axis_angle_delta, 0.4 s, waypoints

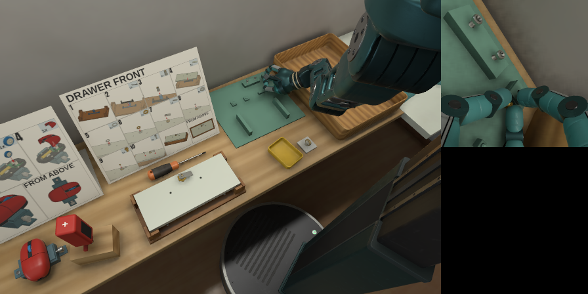R 400 -419 24, 75 -38 -54, -16 -90 41, 8, tips 0 -13 152, 11 6 152, -11 6 152. Base. Camera 103 384 831, 28 -45 -85, -82 -57 3

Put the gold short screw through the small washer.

position: -0.1 0.1 0.0; rotation: -0.74 0.37 0.57 0.8; gripper: 0.0; thumb: 0.0 0.5 -0.2; index: -0.6 -0.4 -0.3; middle: 0.6 -0.3 -0.3
base: 0.0 0.0 0.0
